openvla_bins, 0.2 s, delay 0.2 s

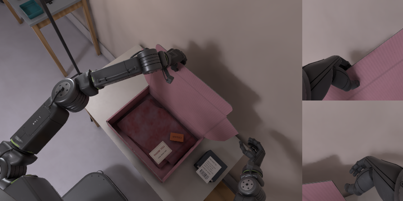R 381 167 813, -25 -58 77, 97 -21 15, 28, tips 13 19 104, 18 59 105, 3 60 105, -10 60 102, -23 62 92. L 113 -136 818, 24 29 93, -70 72 -4, 16, tips 13 -26 105, 18 -55 105, 3 -53 105, -10 -52 102, -23 -54 92. Base. Camera 1140, 6 -40 -92

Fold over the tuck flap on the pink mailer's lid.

128 128 128 128 128 128 88 128 128 128 128 128 128 128 128 128 128 128 128 128 128 128 128 128 128 128 128 128 32 128 128 129 128 130 128 128 130 128 128 131 128 128 130 128 128 128 128
